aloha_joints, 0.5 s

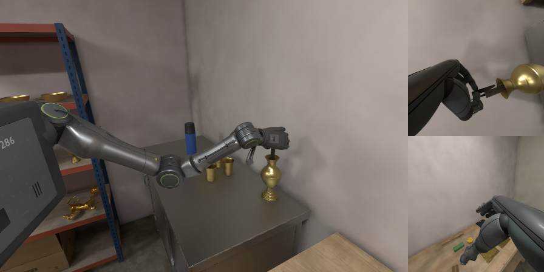R joints 20 90 132 46 -58 106, 607 -425 500, 61 44 -66, 76 -57 33, 114, tips 18 -13 147, 25 124 148, 5 125 149, -15 125 145, -33 123 122. L joints 51 15 73 -26 -65 -36, 904 408 297, 31 86 -41, -94 34 1, 0, tips 22 -41 128, 22 -65 130, 8 -53 77, -12 -51 69, -26 -49 62. Torso joints 874. Camera 527 -390 653, 7 94 -34, 99 -10 -5
[0.886, 0.256, 1.269, -0.459, -1.138, -0.624, 0.00, 0.022, -0.041, 0.128, 0.022, -0.065, 0.130, 0.008, -0.053, 0.077, -0.012, -0.051, 0.069, -0.026, -0.049, 0.062, 0.348, 1.579, 2.311, 0.807, -1.013, 1.857, 1.00, 0.018, -0.013, 0.147, 0.025, 0.124, 0.148, 0.005, 0.125, 0.149, -0.015, 0.125, 0.145, -0.033, 0.123, 0.122, 0.874]

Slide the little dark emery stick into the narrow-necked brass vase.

[0.857, 0.247, 1.187, -0.517, -1.053, -0.612, 0.00, 0.022, -0.046, 0.126, 0.023, -0.060, 0.128, 0.008, -0.053, 0.077, -0.012, -0.051, 0.068, -0.025, -0.049, 0.063, 0.347, 1.580, 2.311, 0.807, -1.012, 1.858, 1.00, 0.018, -0.013, 0.147, 0.025, 0.124, 0.148, 0.005, 0.125, 0.149, -0.015, 0.125, 0.145, -0.033, 0.123, 0.122, 0.874]
